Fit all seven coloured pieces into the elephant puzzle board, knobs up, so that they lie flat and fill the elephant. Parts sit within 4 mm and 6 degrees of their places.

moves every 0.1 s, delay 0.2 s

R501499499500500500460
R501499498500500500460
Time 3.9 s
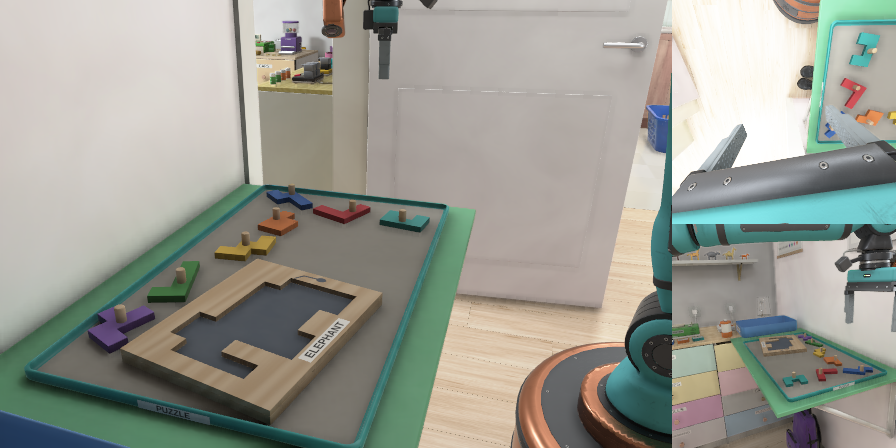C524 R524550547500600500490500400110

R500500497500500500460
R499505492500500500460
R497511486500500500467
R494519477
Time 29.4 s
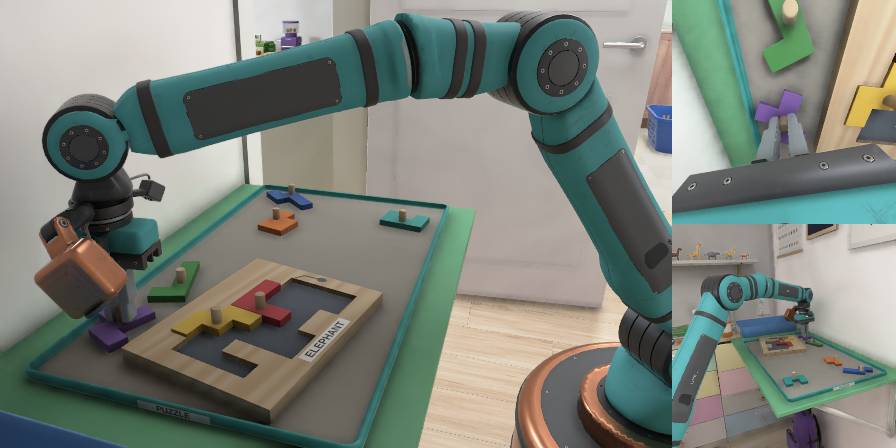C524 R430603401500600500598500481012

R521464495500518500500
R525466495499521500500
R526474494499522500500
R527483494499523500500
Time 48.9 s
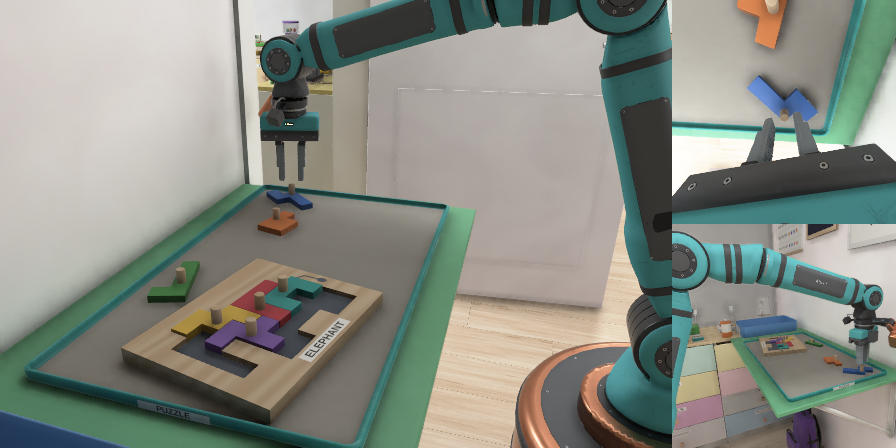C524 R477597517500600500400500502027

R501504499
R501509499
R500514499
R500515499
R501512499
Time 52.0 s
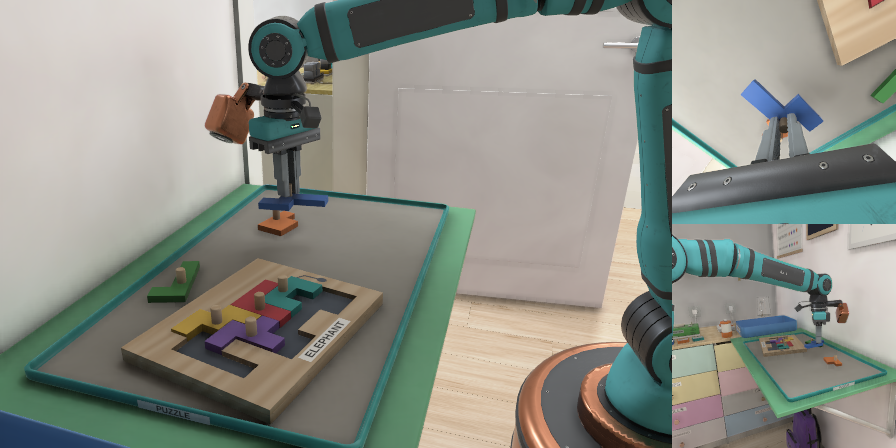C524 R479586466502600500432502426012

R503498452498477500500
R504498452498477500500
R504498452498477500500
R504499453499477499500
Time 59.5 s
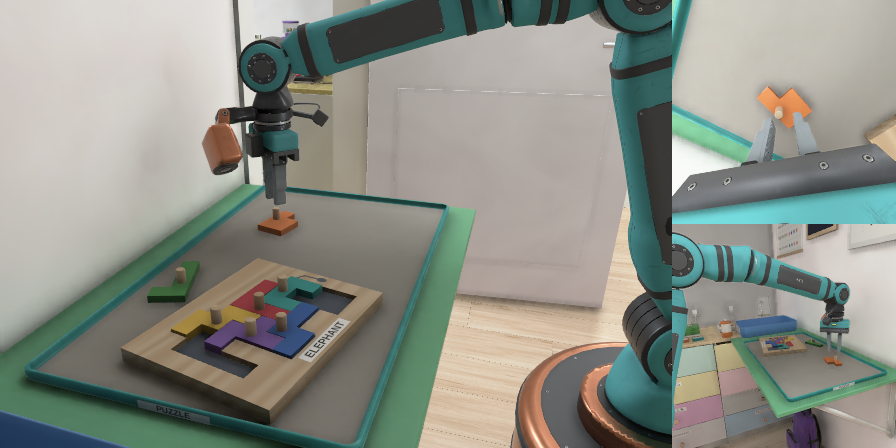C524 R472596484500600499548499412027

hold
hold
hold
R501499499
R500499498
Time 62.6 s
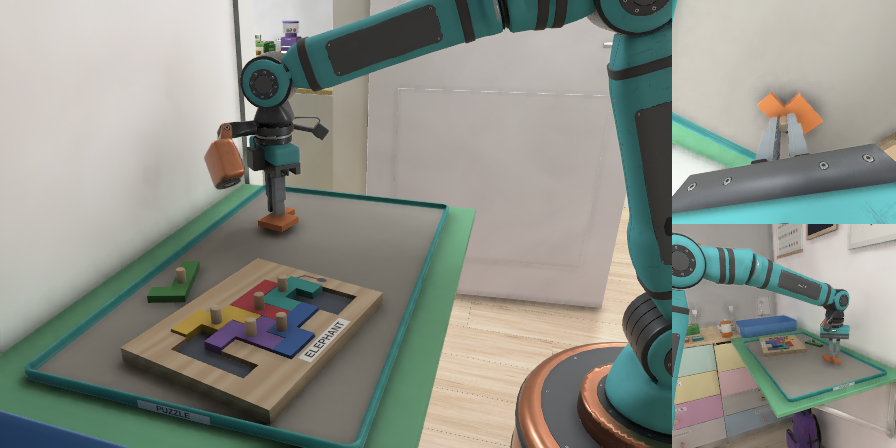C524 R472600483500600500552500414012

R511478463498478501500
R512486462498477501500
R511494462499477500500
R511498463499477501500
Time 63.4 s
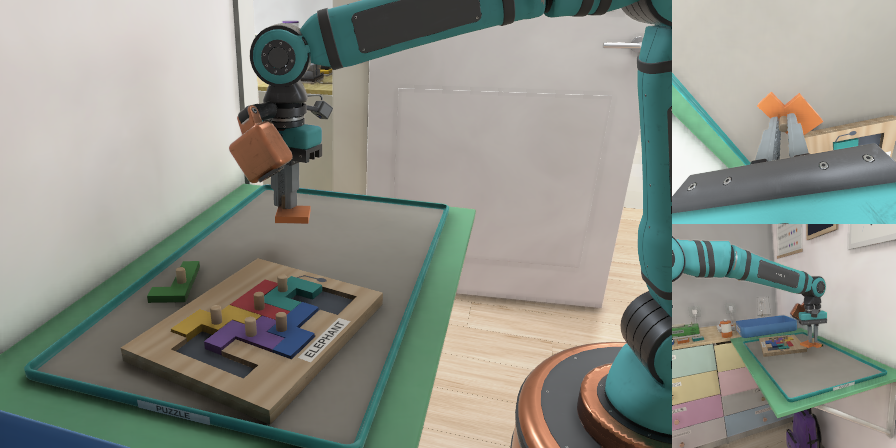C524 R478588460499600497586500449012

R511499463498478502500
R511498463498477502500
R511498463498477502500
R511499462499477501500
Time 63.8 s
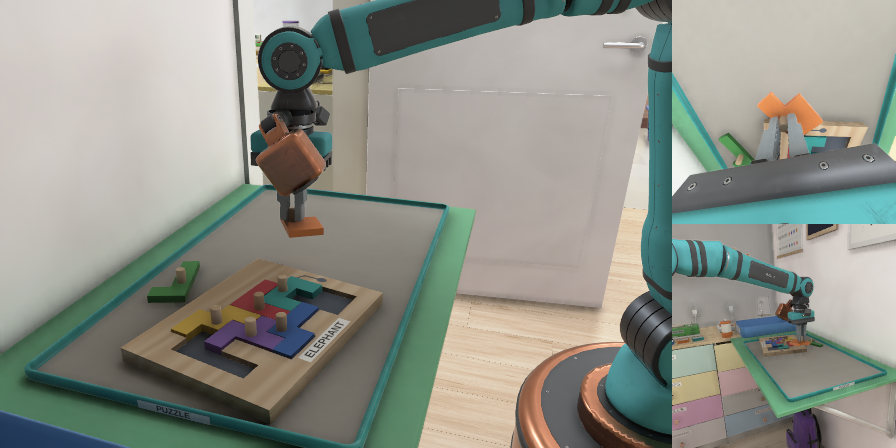C524 R483588444498600495598501480012

R511499462499477502500
R511499463499477502500
R511498463498477502500
R511499463498478502500
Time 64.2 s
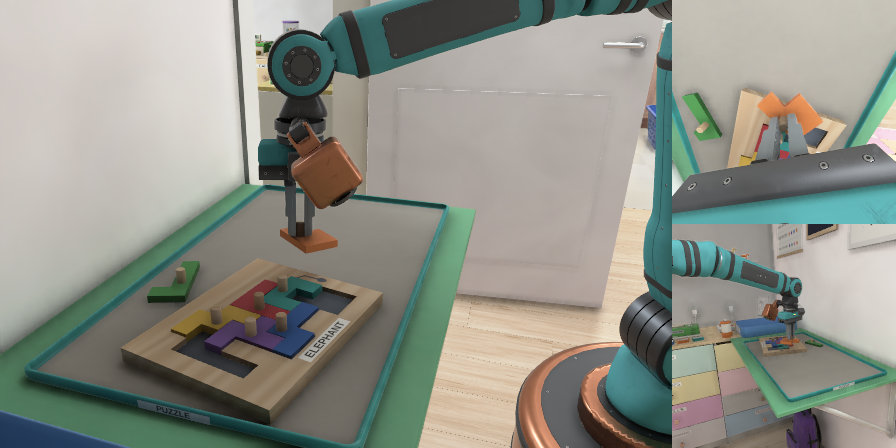C524 R486588430498600493600503509012

R511500465499479502500
R511501467499480502500
R508505475499484502500
R505510483499489501500
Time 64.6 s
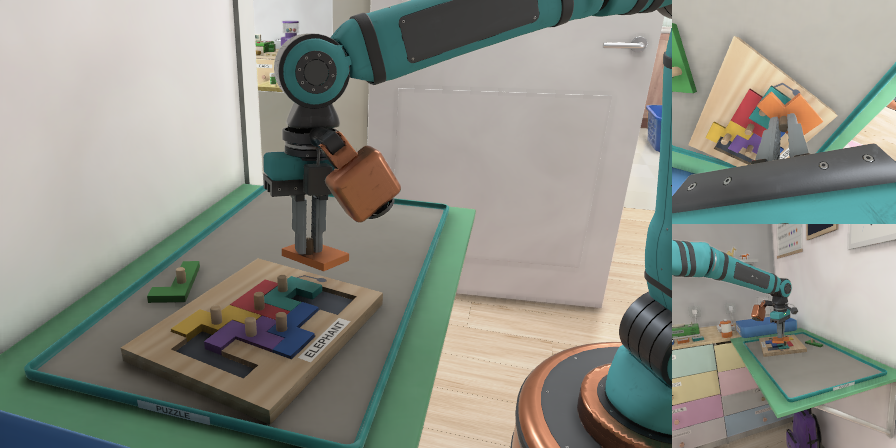C524 R489588418497600491594505533012

R503514491
R502514496
R502510500500499500500
R501506501
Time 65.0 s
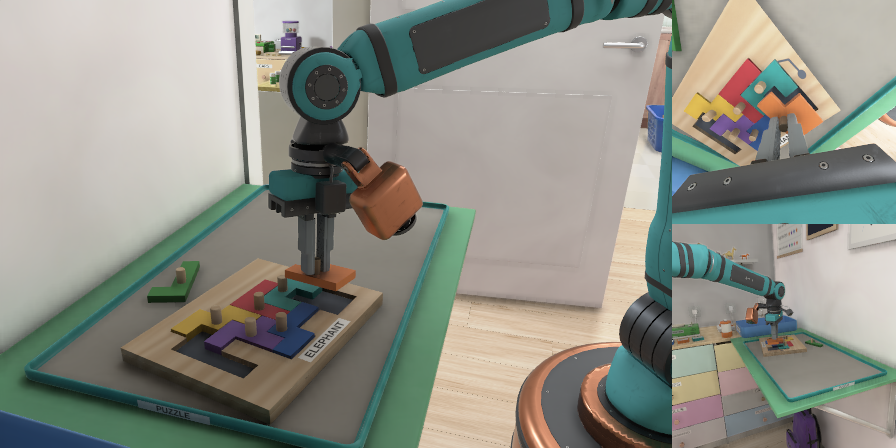C524 R492591410497599490586507551012

hold
hold
hold
hold
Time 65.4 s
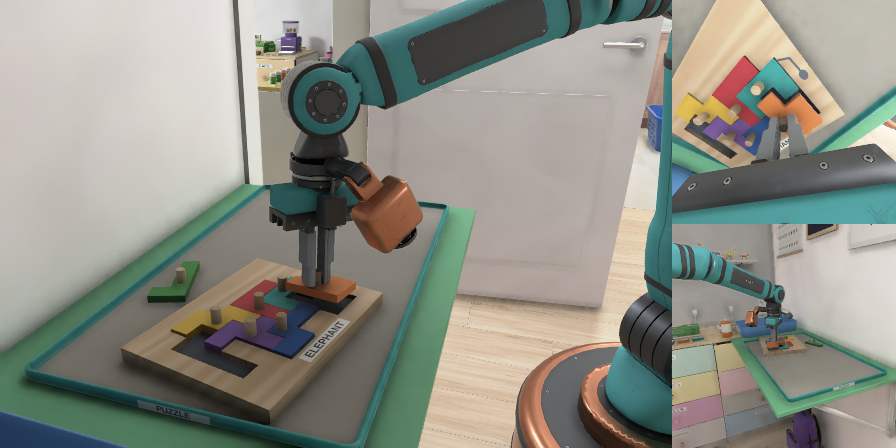C524 R492595409498599490585507552012

hold
R501498502
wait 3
R502501501
R502504502
R502506501
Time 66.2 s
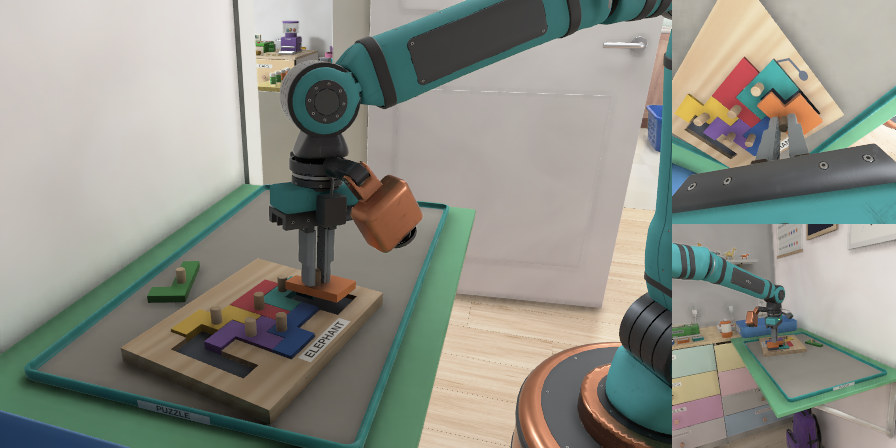C524 R492595409498599490585507552012

R501507501
R500504502
R500502503
R501501502503500500500
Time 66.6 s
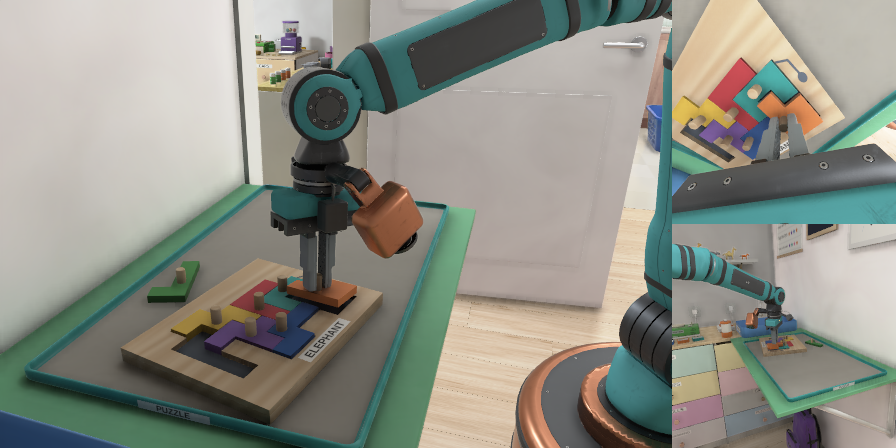C524 R492597409498599490585507552012

R501503501506500499500
R501505500508500498500
R500506500507500498500
R501506500505500498500
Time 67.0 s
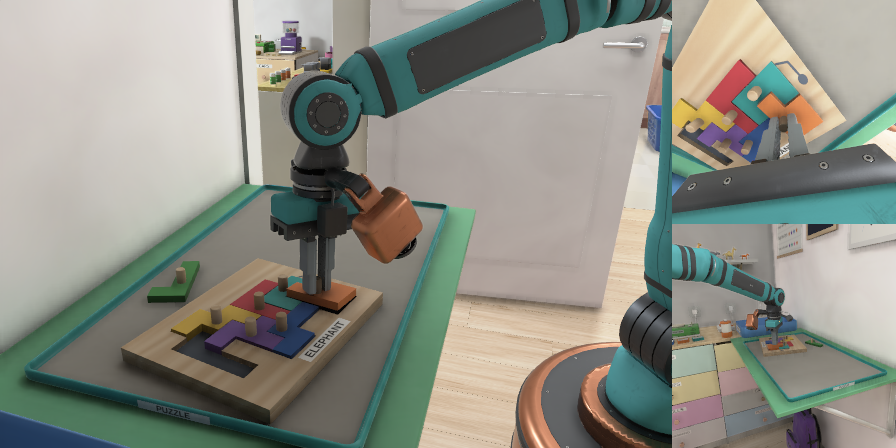C524 R492599410498600493585505552012

R501505501
hold
R501499501
hold
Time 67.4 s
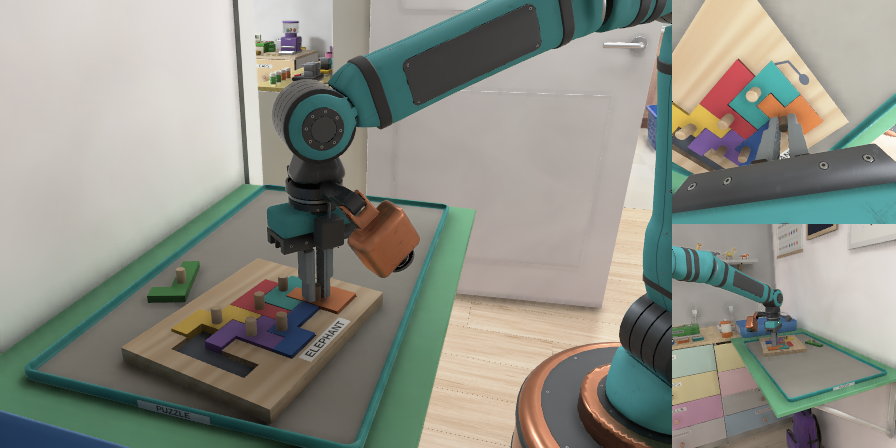C524 R492601410500600500585499552012

hold
R501499501500500500515
hold
hold
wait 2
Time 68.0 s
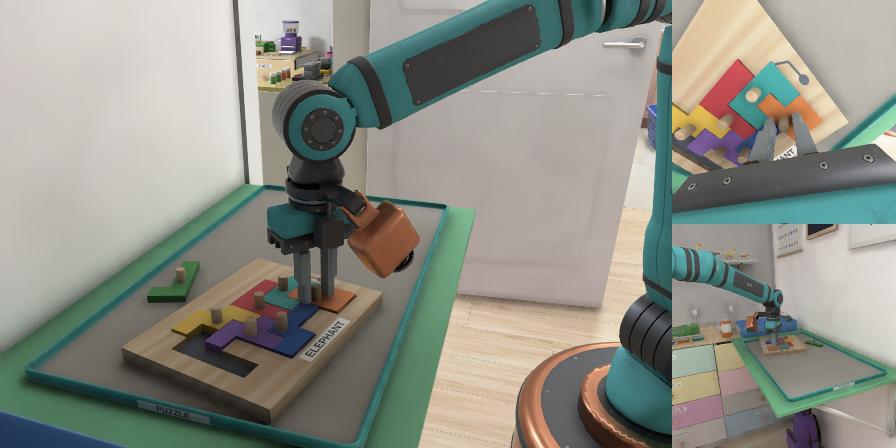C524 R492601410501600500585499552027

hold
R501494501
R501489501
R501483501
R501480501
R498482502
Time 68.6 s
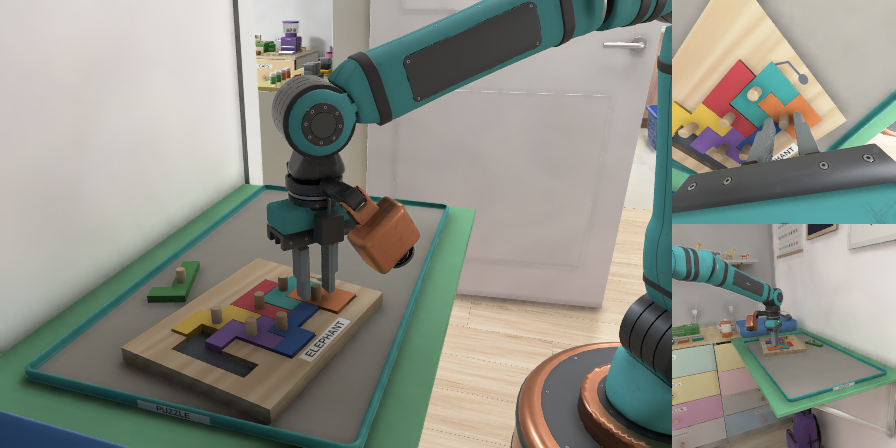C524 R492599410500600500585500552027

R492486504
R478492508
R464497513
R450499518
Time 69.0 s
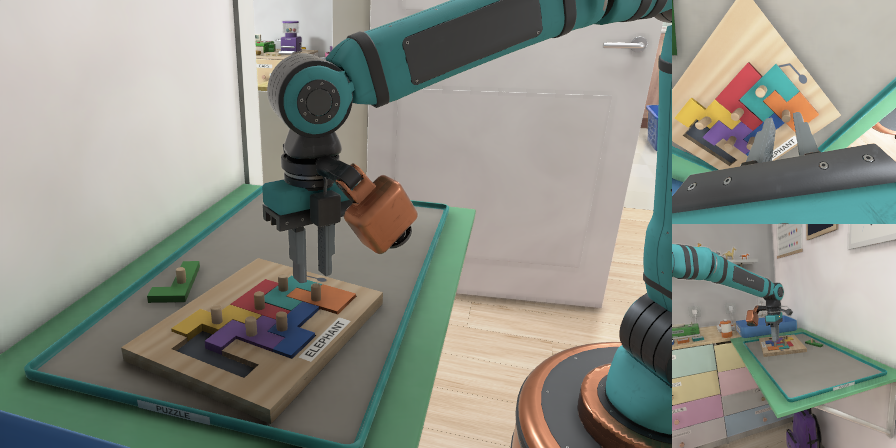C524 R490593410501600500585500552027

R443500521
R440499522500500501500
R439499523
R440501522
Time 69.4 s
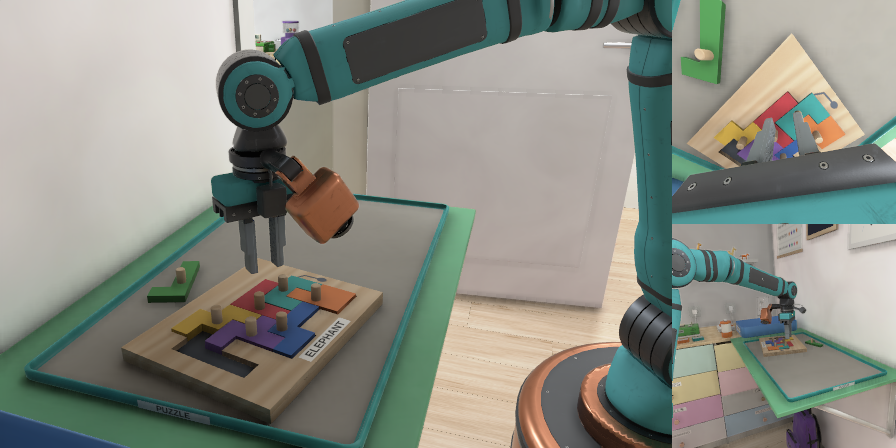C524 R472593417501600500585499552027

R443504521
R454508517
R466508513
R482506507
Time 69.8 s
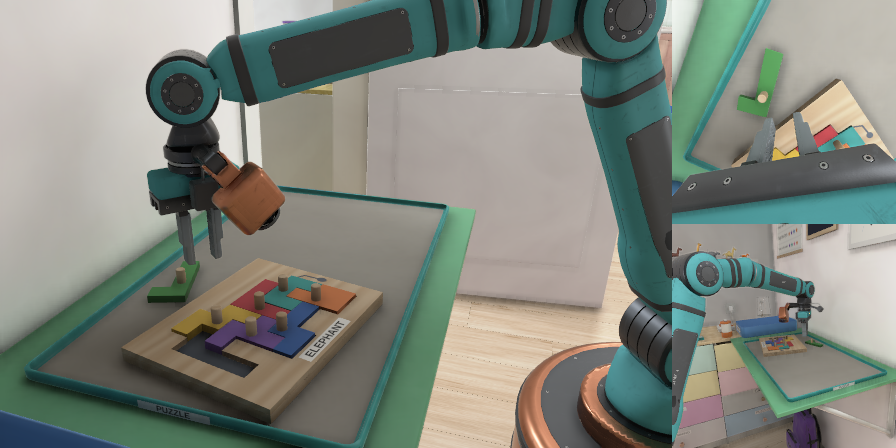C524 R450594424501600500585500552027

R492503503
hold
R501499501
hold
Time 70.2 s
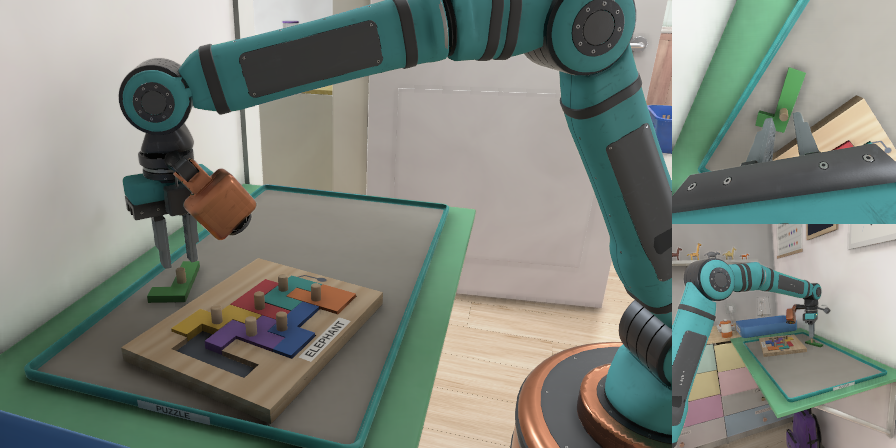C524 R443597427500600500585500552027

hold
R501503501
R501508501
R501513501
R501515501
R501512501
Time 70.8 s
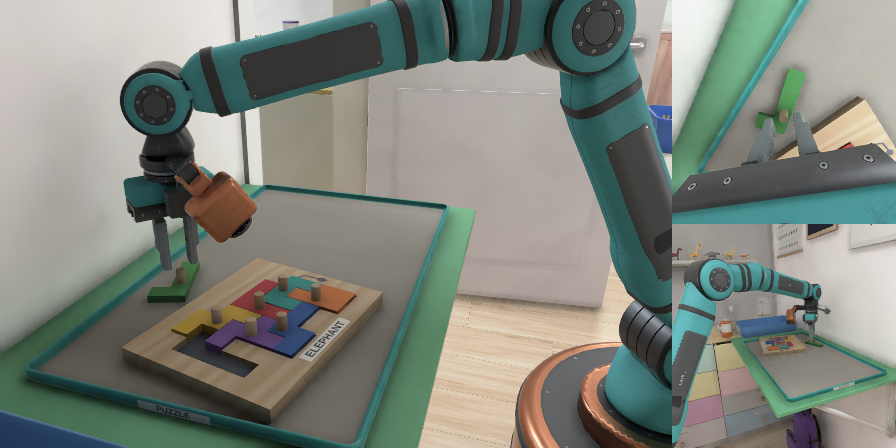C524 R443598427500600500585500552027

R501508501
hold
hold
hold
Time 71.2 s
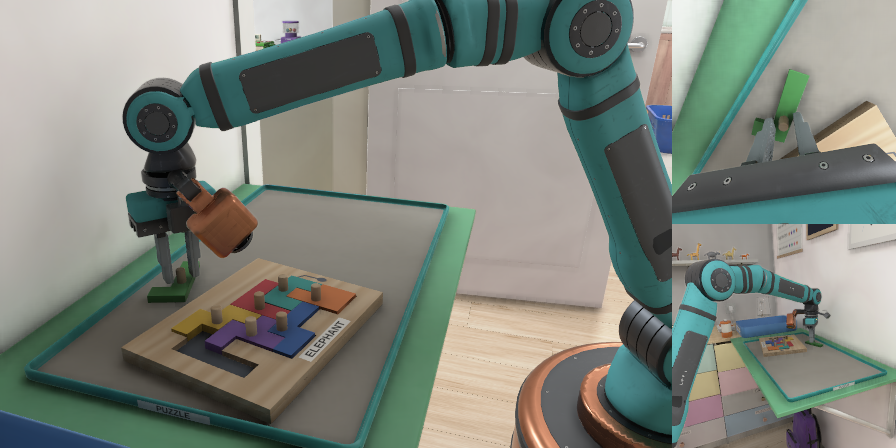C524 R443603427500600500585500552027

R501499500500500500473
hold
hold
hold
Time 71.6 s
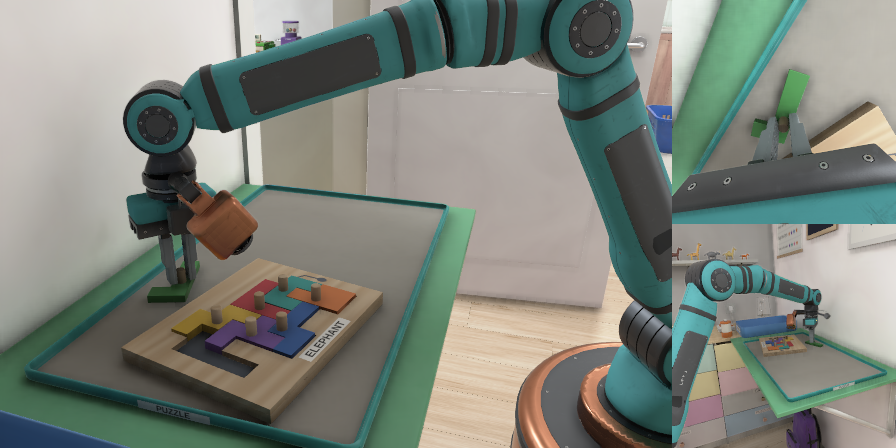C524 R443604427500600500585500552016

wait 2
R501492499500502500500
R502485497500506500500
R504474492500512501500
R507466488499517501500
R508460485499520502500
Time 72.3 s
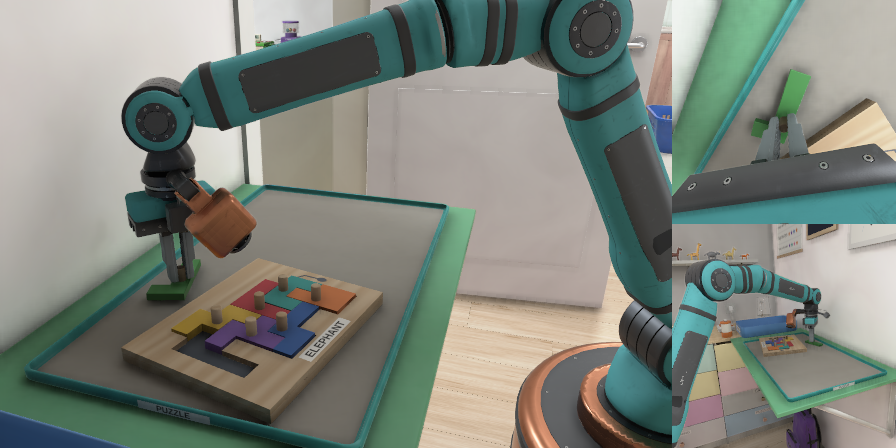C524 R443602426500600500587500550012

R508460484499522501500
R508467484499523501500
R507475483499523501500
R508485483499523501500
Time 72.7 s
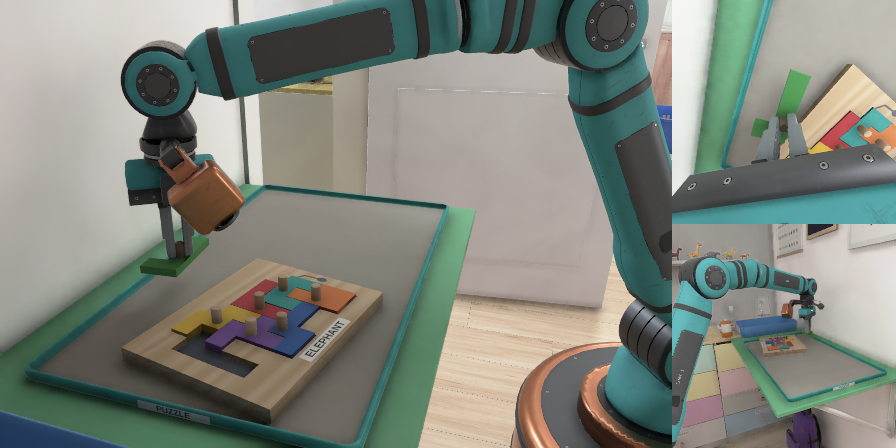C524 R446589421499600500596501528012

R508492483499523501500
R508497484499523501500
R508498484499522501500
R508498484499522501500
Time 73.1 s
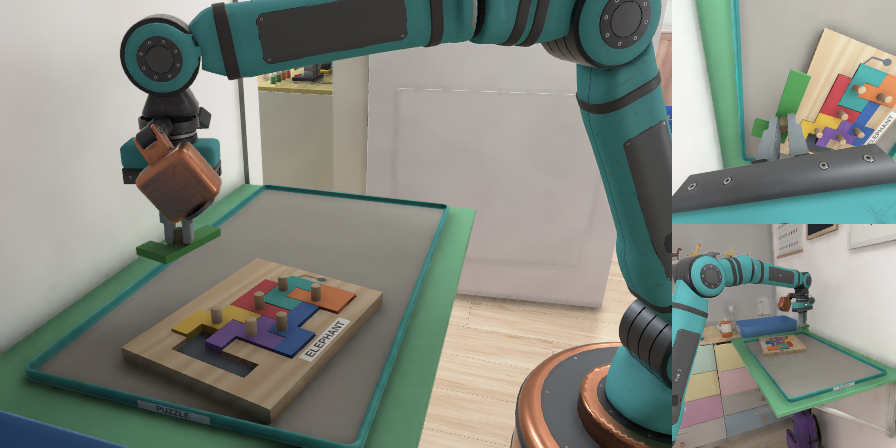C524 R448583415498600500600502502012

R508498484499522501500
R508499484498523501500
R508499483498523501500
R508499483498523501500
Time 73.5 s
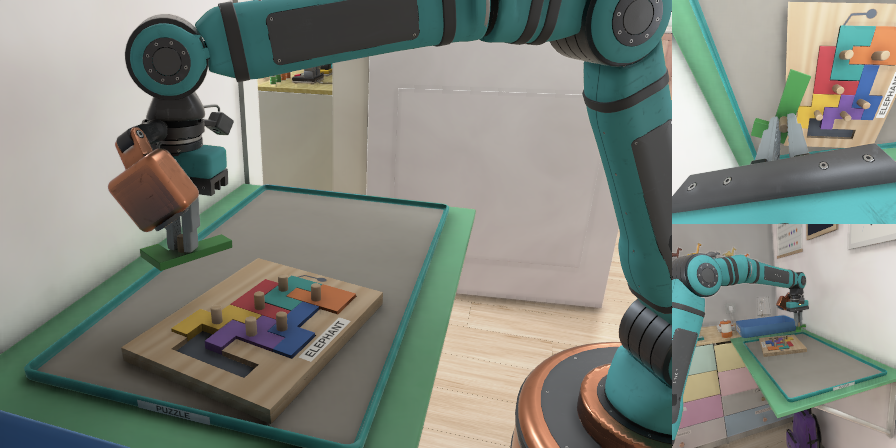C524 R450583409497600499595503470012

R508498483499522501500
R508498484499522501500
R508498484498522501500
R508498484498523501500
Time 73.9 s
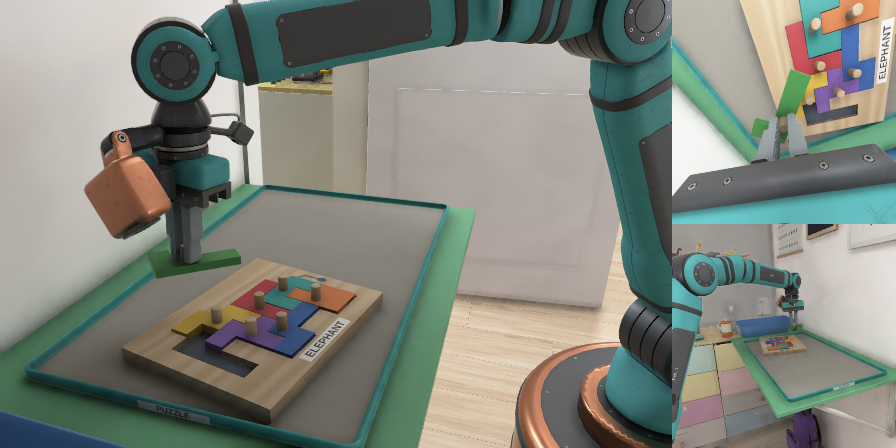C524 R453583402495600499583503444012

R508498484498523501500
R508498484498523501500
R508499483498523501500
R508499483498523501500
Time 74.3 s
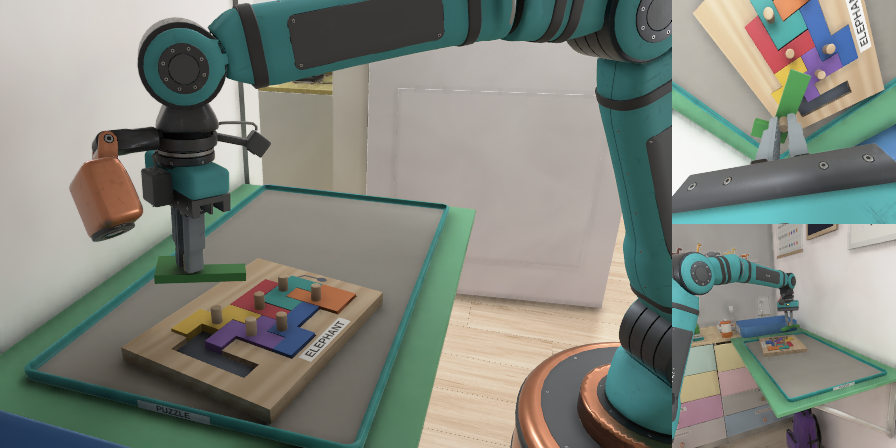C524 R456583396494600499563503422012

R508500484498522501500
R508503484498522501500
R508508484498522501500
R508517484498522500500
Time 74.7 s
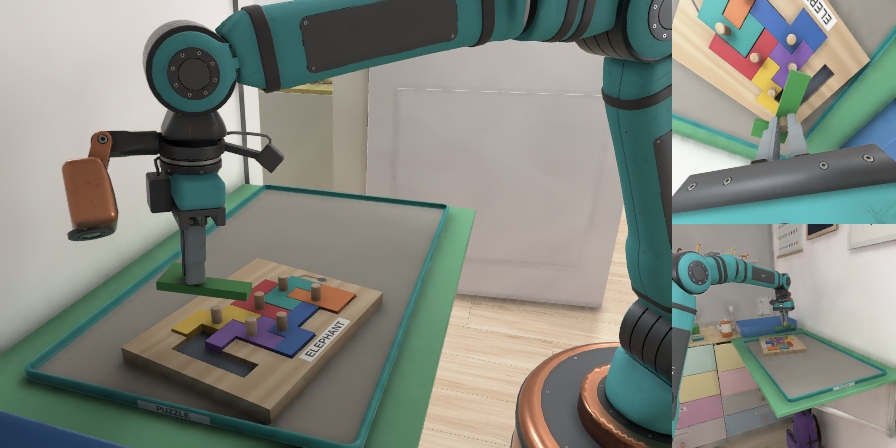C524 R458583390492600498538501407012

R507523486498521500500
R505525489498515500500
R504522493499509501500
R502515497499504501500
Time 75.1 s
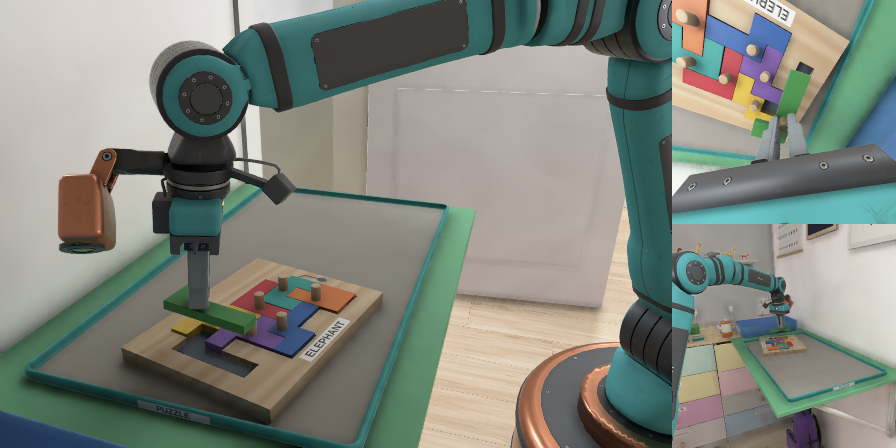C524 R461589384492600498511499401012

R502508500
hold
R501499501500500500500
hold
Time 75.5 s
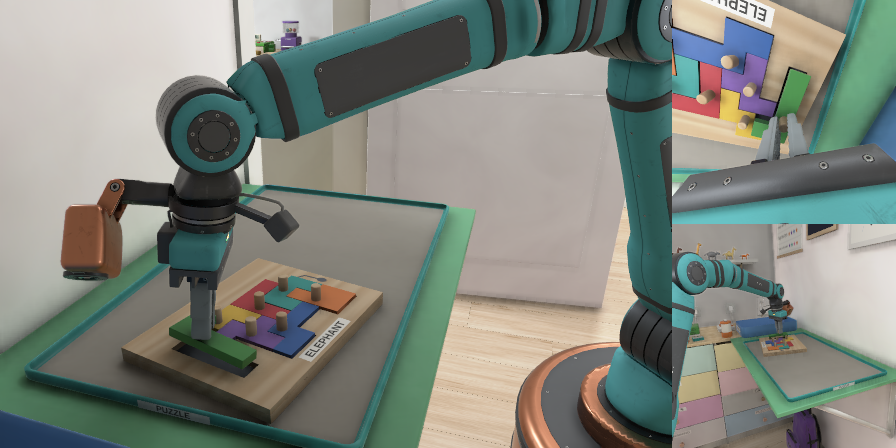C524 R461596381491600498502498400012

hold
hold
R501501501
R501503501
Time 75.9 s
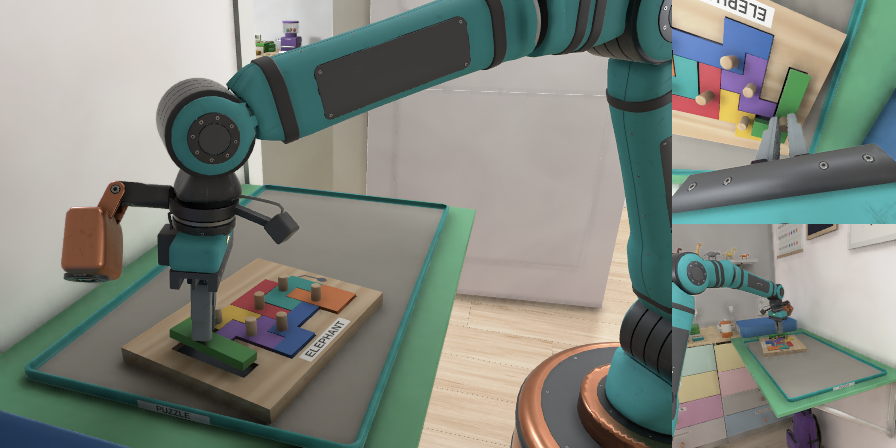C524 R461596381491600498502498400012

R501504501
R501503501
R502502501
R503501501500500499500
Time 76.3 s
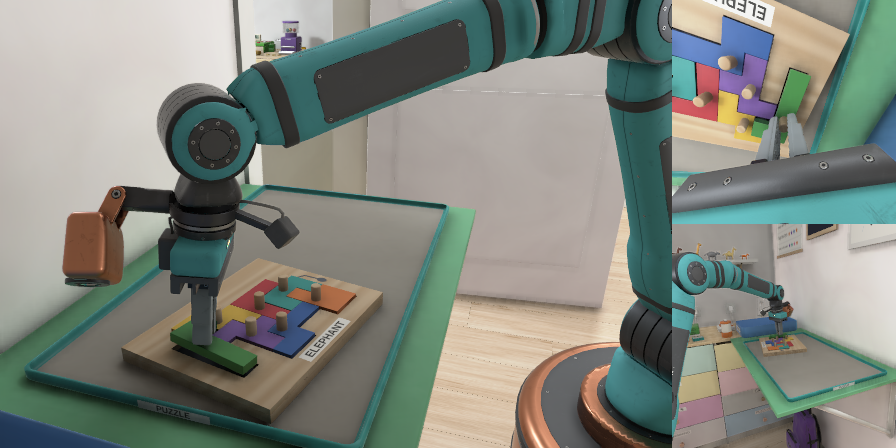C524 R461597382491600498502498400012

R502501501501500497500
R501503501501500494500
R500505501502500493500
R500504501501500494500
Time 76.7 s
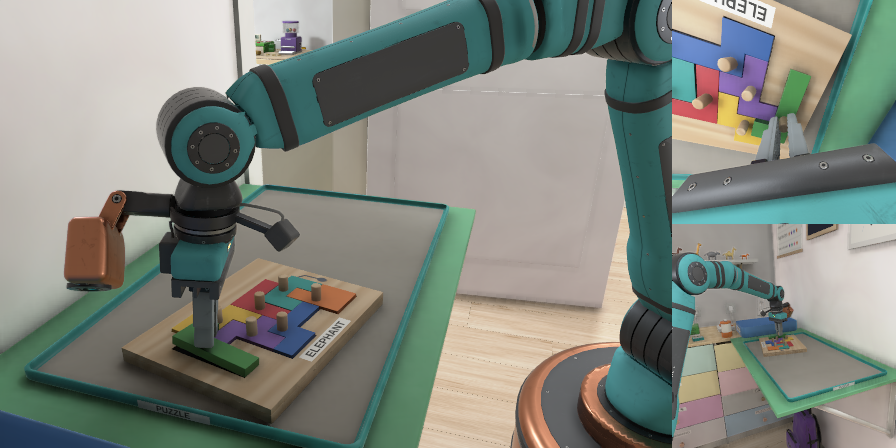C524 R462599382493600498502499400012

R501503500501500496500
R501501500
R501500500
hold
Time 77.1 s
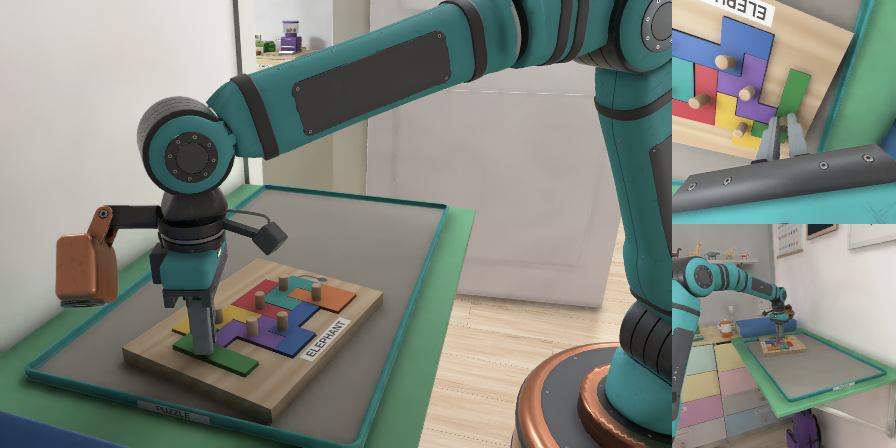C524 R461601382500600500502500400012

hold
R501499501500500500515
hold
hold
hold
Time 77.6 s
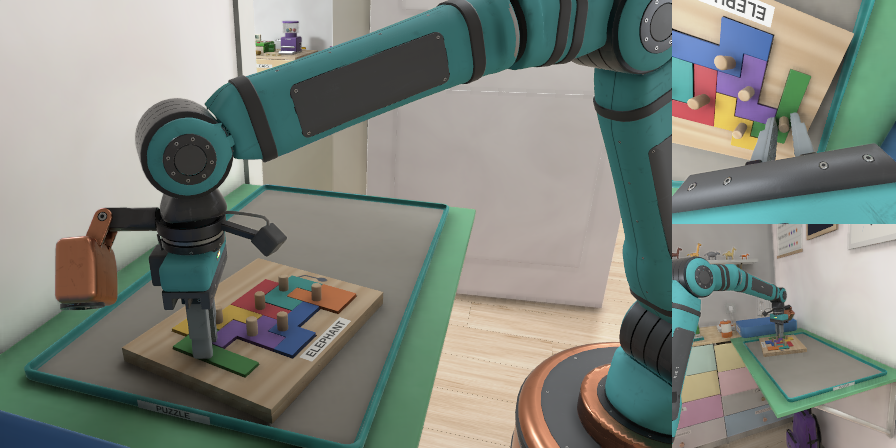C524 R461601382501600500502500400027

R501494501
R501488501
R501476501
R501465501
R501455501
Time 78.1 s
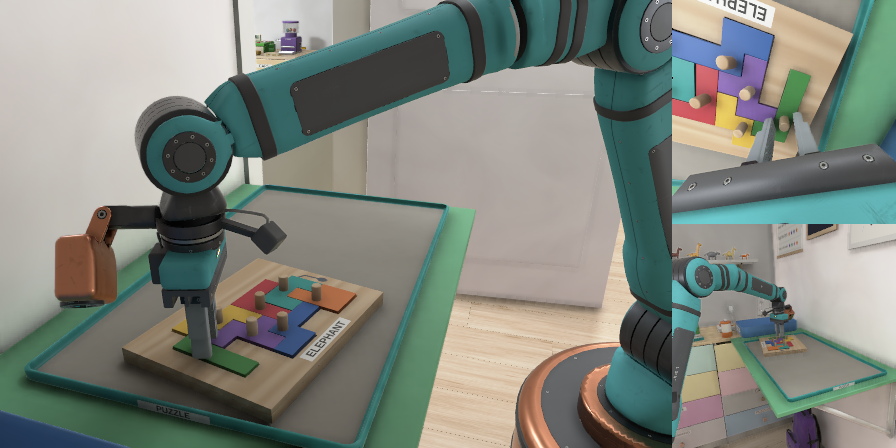C524 R461600382501600500502500400027

R501448500
R501449500500500500533
R501455501
R501467501
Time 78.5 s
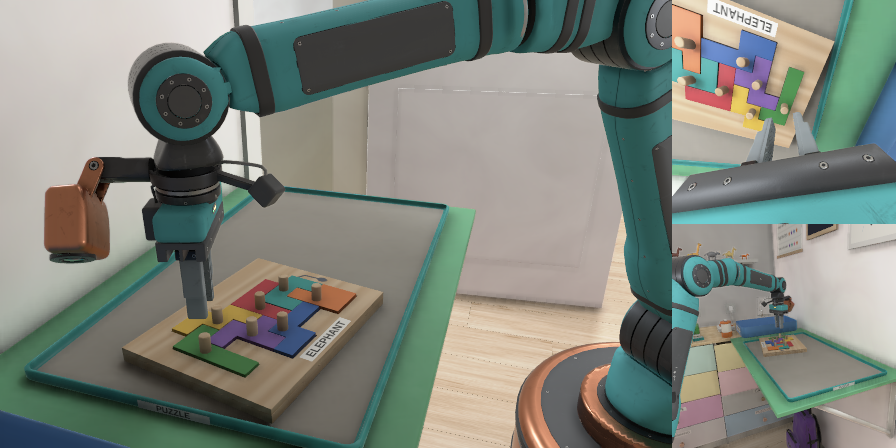C524 R461588382500600500502500400027

R501478501
R501487501
hold
R501497501
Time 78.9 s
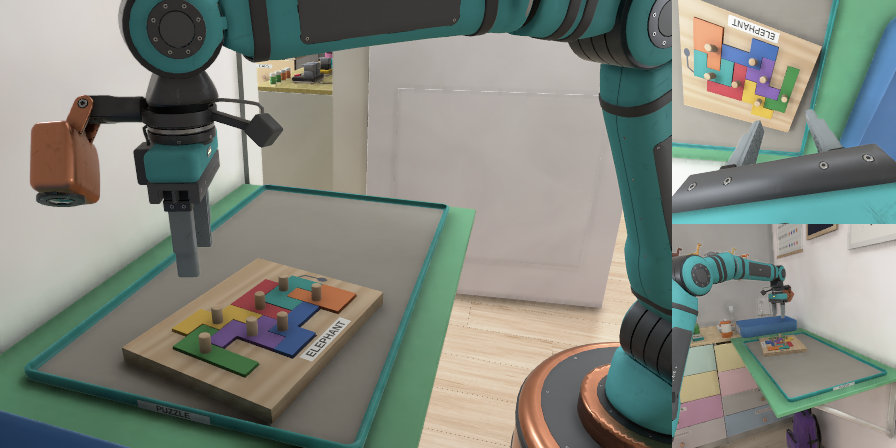C524 R461572382500600500502500400060

hold
hold
hold
hold
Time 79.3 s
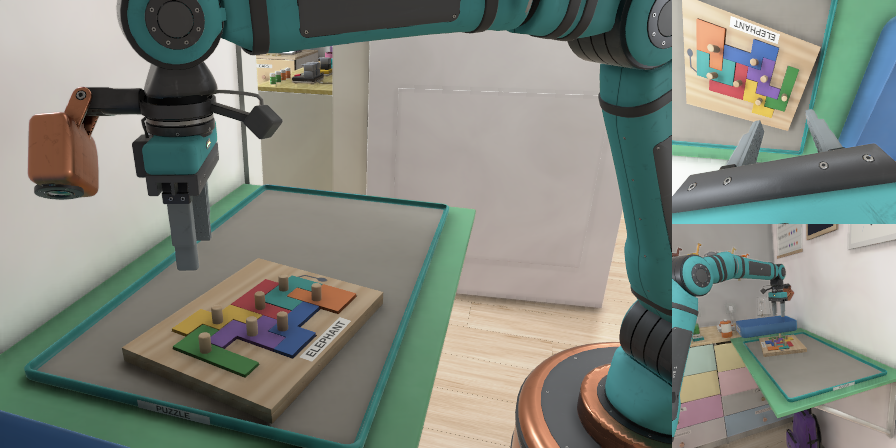C524 R461571382500600500502500400060

hold
hold
hold
hold
